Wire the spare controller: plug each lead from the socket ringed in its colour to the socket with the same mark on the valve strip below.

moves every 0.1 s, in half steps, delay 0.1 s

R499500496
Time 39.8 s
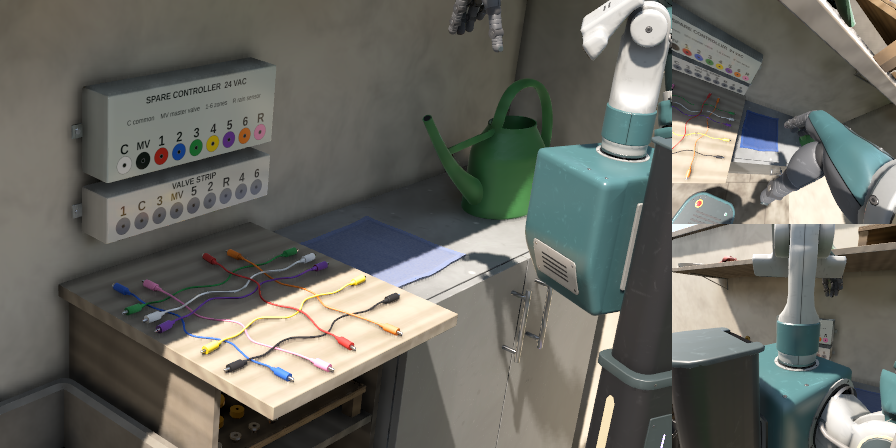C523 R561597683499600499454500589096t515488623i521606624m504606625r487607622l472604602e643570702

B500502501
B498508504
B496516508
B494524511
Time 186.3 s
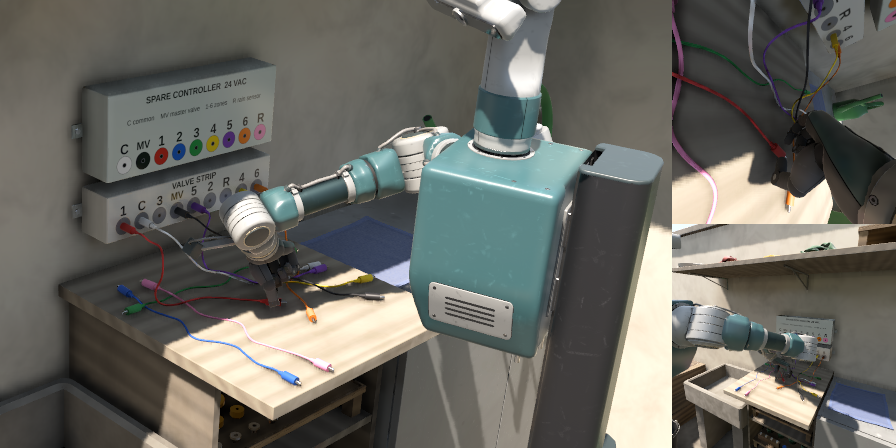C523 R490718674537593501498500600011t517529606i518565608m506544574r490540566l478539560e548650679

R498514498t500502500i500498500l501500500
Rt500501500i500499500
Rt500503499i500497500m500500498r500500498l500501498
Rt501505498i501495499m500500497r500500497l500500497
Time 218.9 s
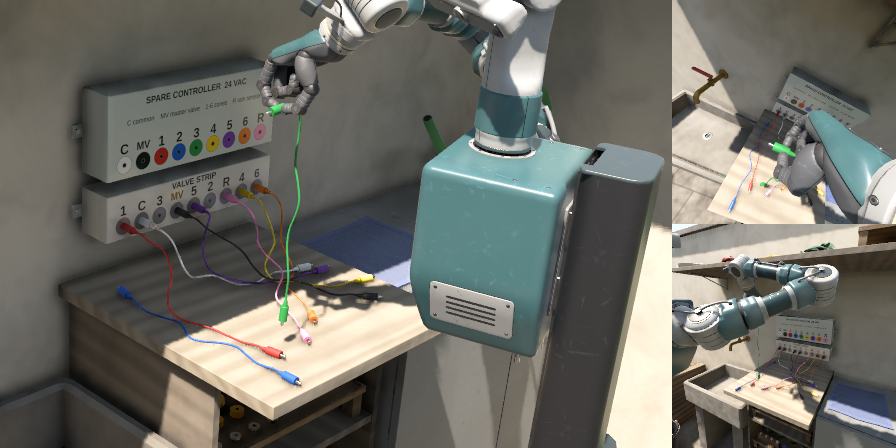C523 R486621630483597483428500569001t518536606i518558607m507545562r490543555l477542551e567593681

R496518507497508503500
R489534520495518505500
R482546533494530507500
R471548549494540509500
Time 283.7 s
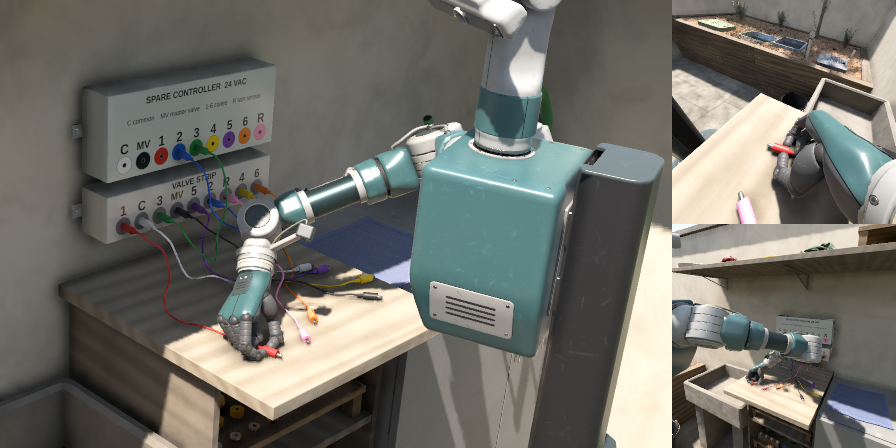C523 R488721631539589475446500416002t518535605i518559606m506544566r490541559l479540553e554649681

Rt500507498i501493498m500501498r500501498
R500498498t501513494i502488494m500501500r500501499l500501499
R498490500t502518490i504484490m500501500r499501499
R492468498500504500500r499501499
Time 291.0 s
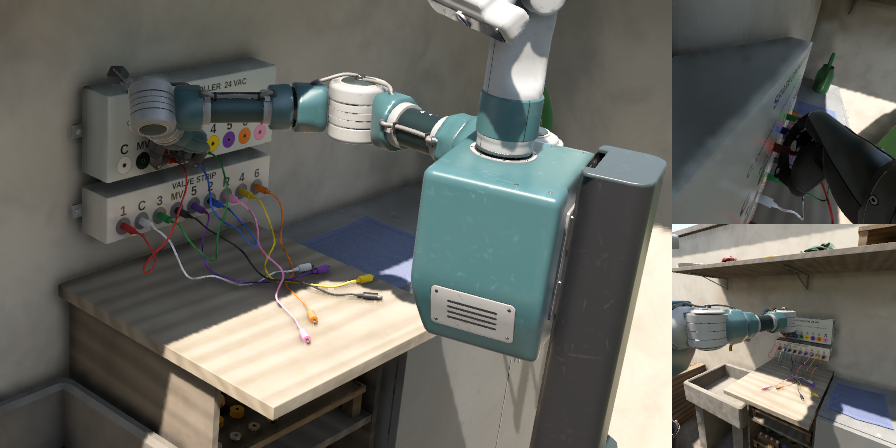C523 R439667695474588541566486573000t517536605i518558607m506545563r490543556l478542551e517628667

R495498505t503515492i503485491
R497498503t501504498i501495498
R498498502t501499500i499500500
Rt501498500i500501500
R503498497t501498501i500502500
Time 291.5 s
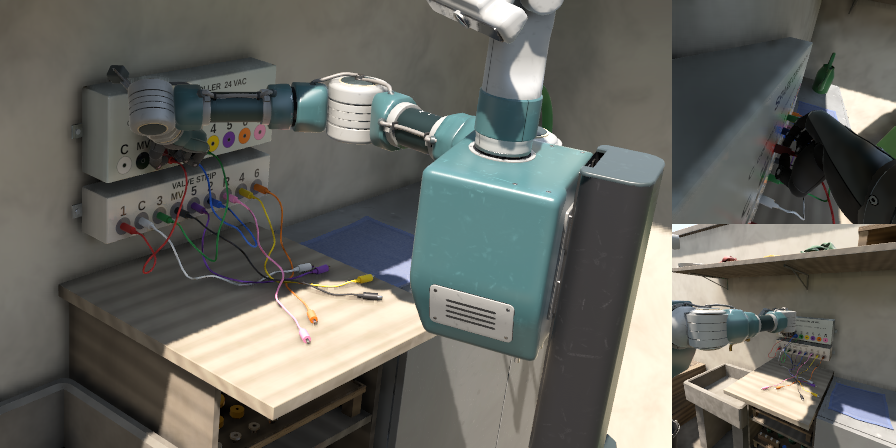C523 R439667695474587541566486573002t515535605i518559608m506545563r490543556l478542551e517628667

R510496492t501497501i500502500
R518488486497498503500t500497500i499503500
R523482481493494505500
R527474479493476505500t500498500i499503500m500499504r500500503l501498503
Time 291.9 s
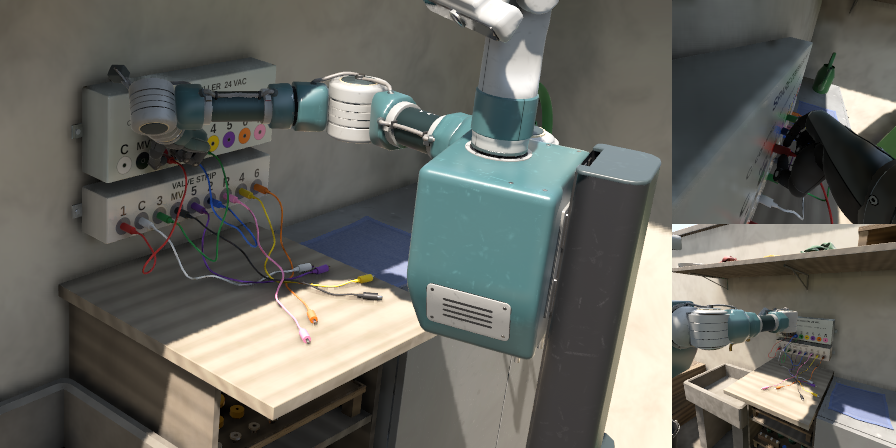C523 R440666695473588540566487574006t517532606i518562608m506545563r490543556l478542551e518627669

R526472483493456505500t501498501i500502500m500499506r500499504l500499503
R526472492493430503500m500500506r500498507l501498505e600484555
R523476497496410501500m500500506l500499504e627482557
R525480497498400500500t500499500m500499505r500501503l500500502e638486550
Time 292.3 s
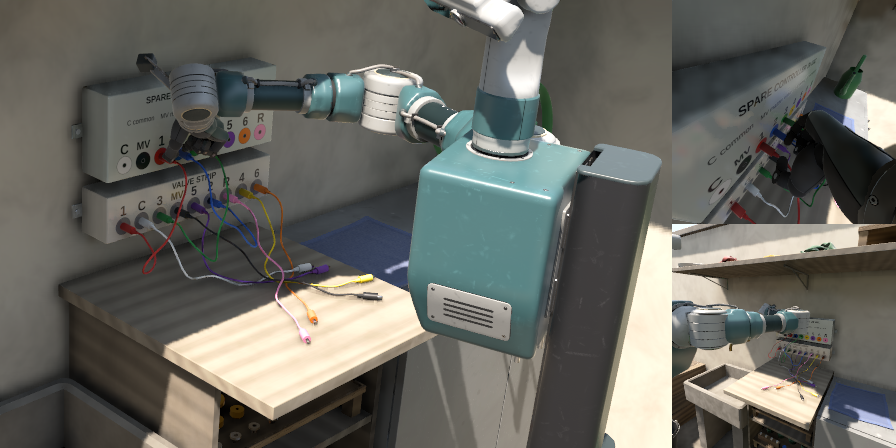C523 R444661691460588524540493591010t517530606i518565608m506544568r490541560l478540554e534625678

R528484496498398500500r500500502l500500502
R531486497498398500500m500500502r500500502
R533492497498400500500e614496511
R535496498498412502500r500499501l501500501
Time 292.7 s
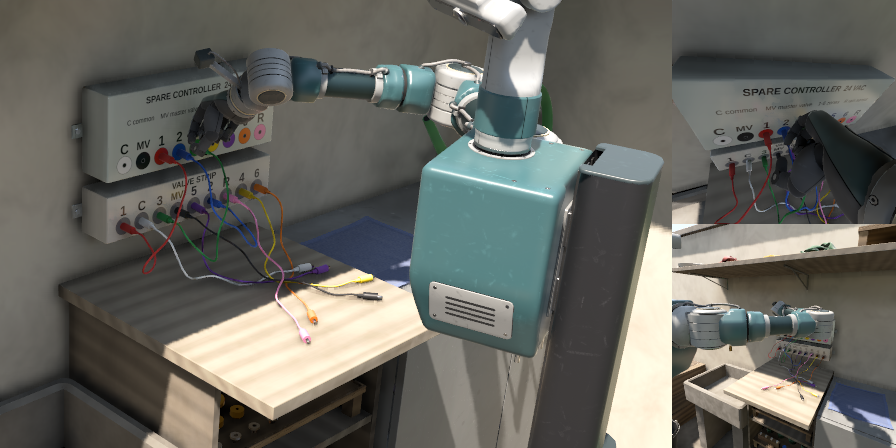C523 R450657690455589490468494595010t517529606i518565608m506543573r490541565l478540558e562624686

R535500498498424502500r500499501l501500501
R535506498498430502500
R539510499498432502500l500499501
R546514498498432500500
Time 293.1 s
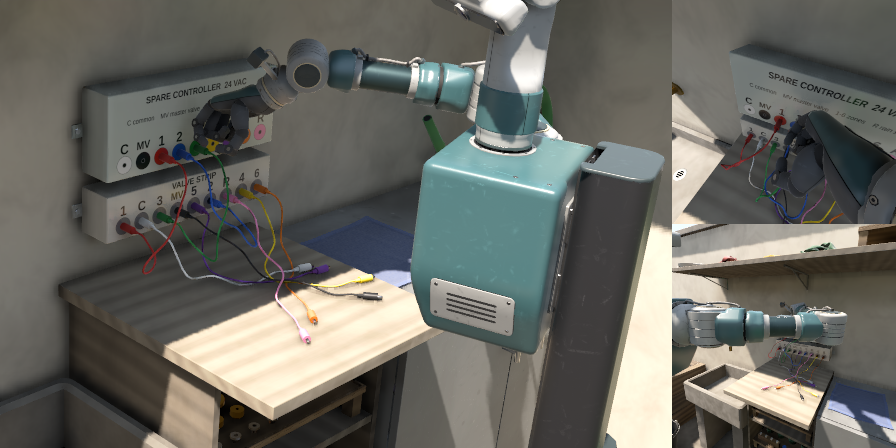C523 R458658689469589466421495561011t517529606i518565608m506544574r490540566l479540559e576623686

R550518497500430500500l500500501
R561530493500422500500e491508502
R574542492500414500500
R585550495500412500500
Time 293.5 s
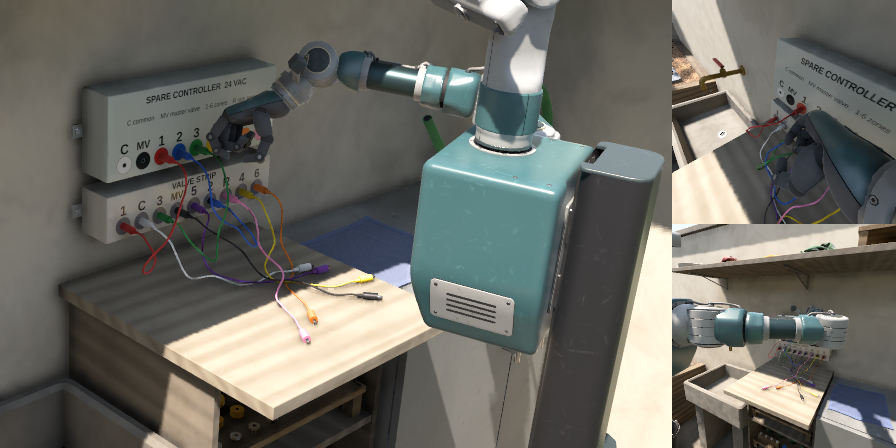C523 R470663689491588454401496513011t517529606i518565608m506544574r490540566l479539560e578625686

R595562495498412498500
R597572495501414496500
R597578499501418496500
R593584505501416496500e455524498
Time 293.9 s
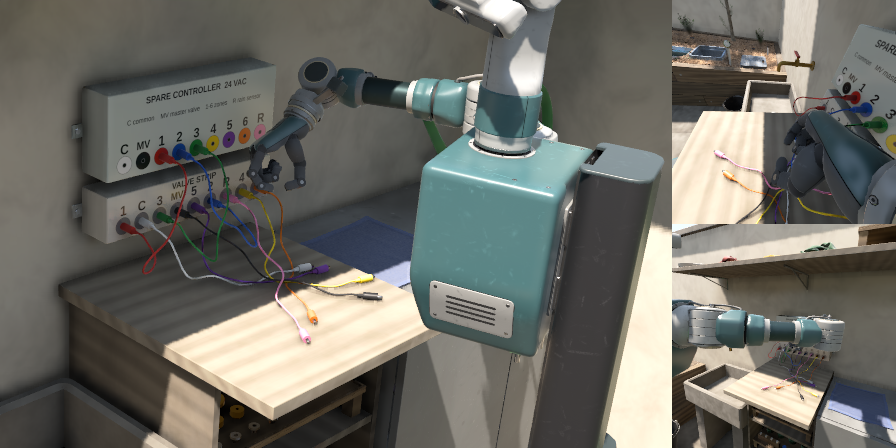C523 R490676688520589458412496452011t517529606i518565608m506544574r490540566l479539560e573630686

R590588510501414496500e449524497
R580586516503408497500e440526495
R573582523505402497500
R560574526504400499500
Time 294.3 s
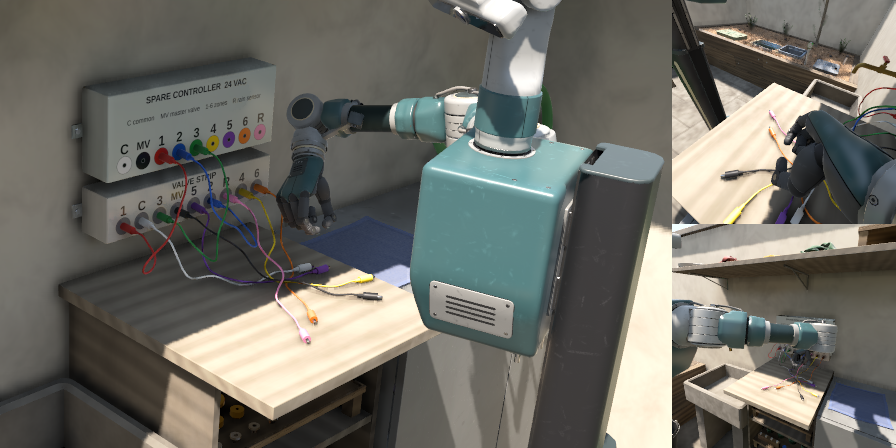C523 R509694692541589478457497410011t517529606i518565608m506544574r490540566l479539560e565635685

R549568527502400498500
R536558524503414497500
R520550519503436497500e469512491
R512538511502462498500
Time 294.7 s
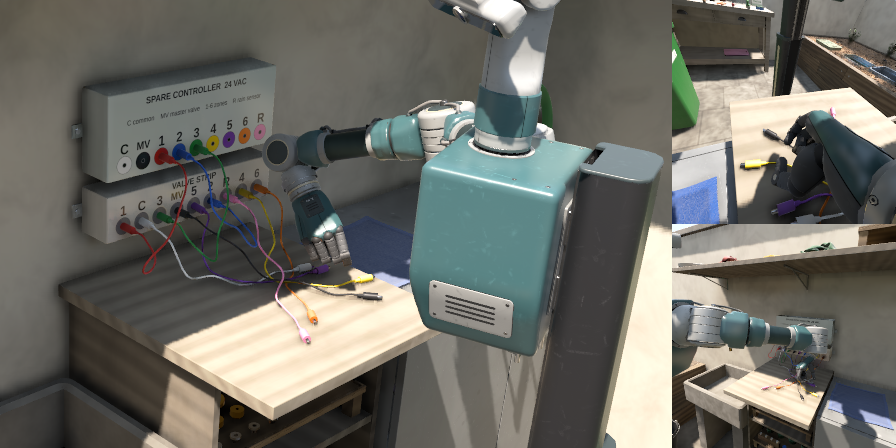C523 R520709699545589510524499403011t517529606i518565608m506544574r490540566l479539560e557640683

R505524505502484500500
hold
R500502498
hold
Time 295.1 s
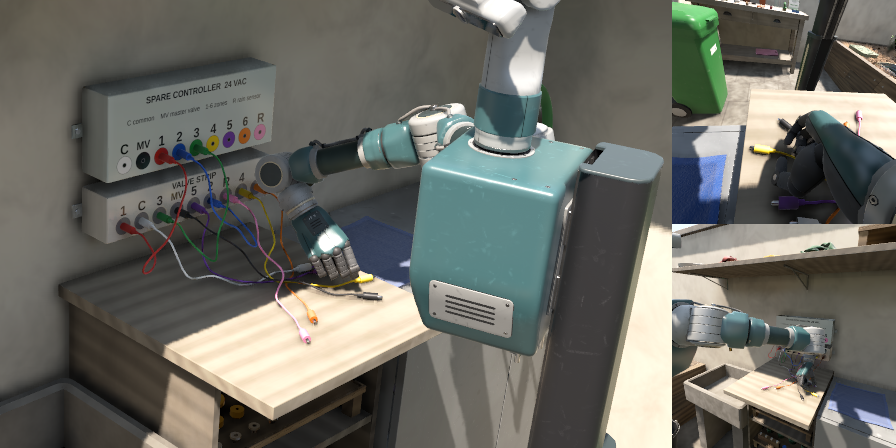C523 R521715701543588518540499408011t517529606i518565608m506544574r490540566l479539560e554641683

hold
R510502500502496500500
R520506502502490500500
R531510507500486500500
R535514510500484500500
